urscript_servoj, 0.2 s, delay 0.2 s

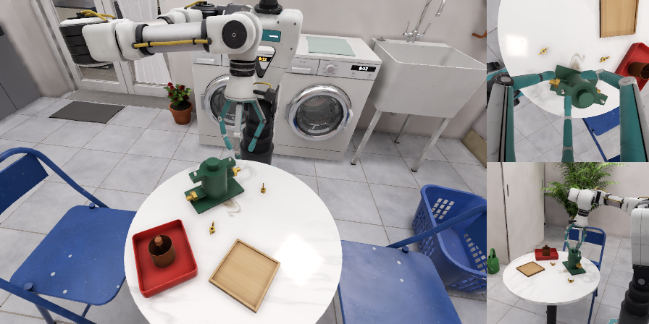R joints 99 25 -81 121 -94 96 -34, 400 19 181, 17 5 -99, 62 -78 7, 54, tips 0 -33 200, 28 16 199, -29 17 199. Torso joints 248. Camera 911 156 594, -73 -18 -65, -27 96 4
servoj([1.7358, 0.4424, -1.4151, 2.1166, -1.6321, 1.6756, -0.5851])
rq_move(177)
set_thumb([0.000, -0.033, 0.200])
set_index([0.028, 0.016, 0.199])
set_middle([-0.029, 0.017, 0.199])
set_torso([0.248])

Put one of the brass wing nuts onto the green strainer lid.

servoj([1.6198, 0.2347, -1.5124, 1.9734, -1.6977, 1.6336, -0.2102])
set_index([0.029, 0.016, 0.199])
